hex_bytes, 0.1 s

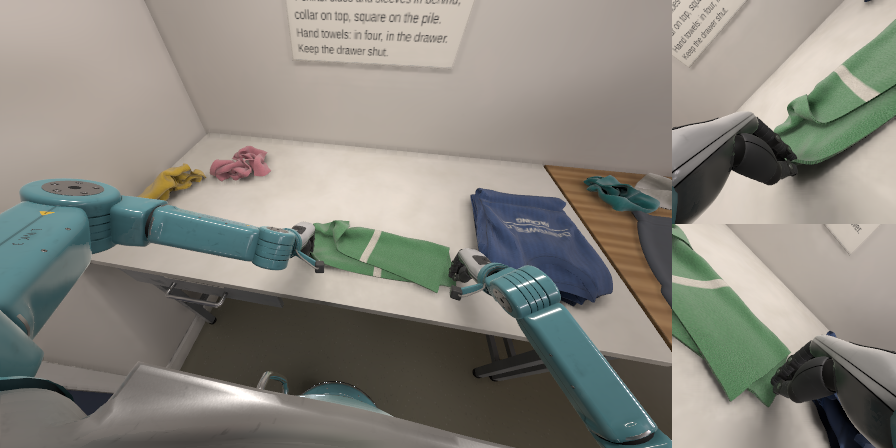R 312 537 271, 2 100 8, 19 -8 98, 0, tips 14 46 124, 23 52 126, 4 53 125. L -78 529 347, 2 100 8, -19 8 -98, 0, tips 14 -38 125, 22 -51 126, 5 -49 124. Base. Head 10 50. Camera 1393, 0 77 64, 100 0 0

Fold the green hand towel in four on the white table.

7F680577D7E78227F66978047D27FD7F981B7F98028027F180E7D87448287FC801FFF800800800800800800800800800800800800800800
